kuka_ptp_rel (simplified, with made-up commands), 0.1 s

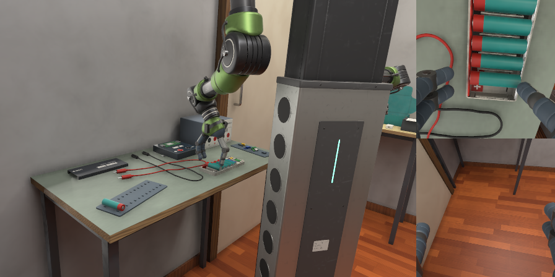R joints 72 -17 107 60 -81 34, 339 -533 218, 58 -49 -65, -65 -76 0, 126, tips 0 -75 146, 12 74 147, -12 74 147. L joints 8 -24 96 18 -107 28, 217 205 45, 1 0 -100, -81 -58 0, 72, tips 0 45 145, 12 -44 146, -12 -44 147. Torso joints 828. Base. Camera -778 481 404, 93 -24 -27, -24 -97 5

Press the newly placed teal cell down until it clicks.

L: PTP_REL {A1 0.66, A2 1.08, A3 -1.59, A4 -0.41, A5 0.06, A6 -0.95}
L: GRIP(72.8)
